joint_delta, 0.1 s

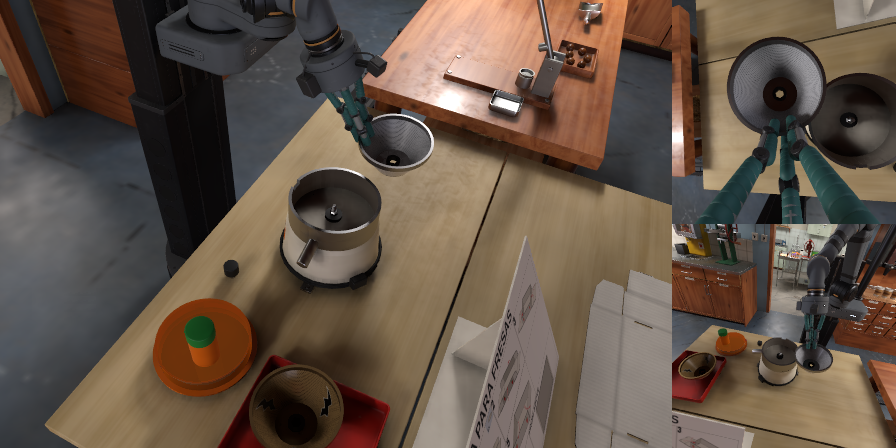R joints 13 33 8 136 33 40 51, 490 -163 225, 39 17 -91, 56 -82 9, 13. Torso joints 806. Camera 738 -919 835, -24 63 -74, 90 42 7

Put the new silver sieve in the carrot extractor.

R552511469473421555518487
